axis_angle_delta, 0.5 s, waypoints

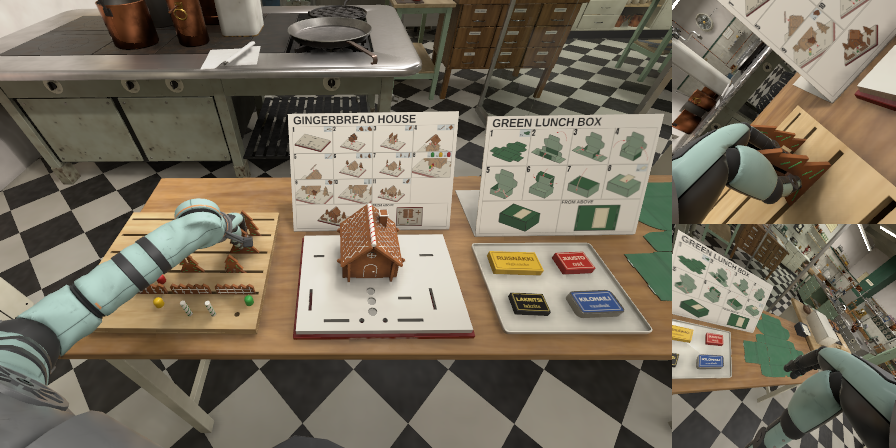R 395 -384 1277, -1 0 -100, 91 -42 -1, 81, tips 13 -10 103, 18 89 104, 3 90 105. L 469 436 911, 5 2 -100, -93 -36 -6, 2, tips 13 -31 104, 18 -45 105, 4 -45 105. Base. Camera 85 31 1485, 65 27 -71, 37 -93 -1

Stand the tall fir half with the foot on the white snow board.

right position: 0.0 0.0 0.0; thumb: 0.0 0.0 0.0
left position: 0.6 -1.5 9.1; gripper: 0.0; thumb: 0.1 -0.9 -0.3; index: -0.1 0.6 -0.2; middle: 0.0 0.3 -0.1
base: 0.0 0.0 0.0
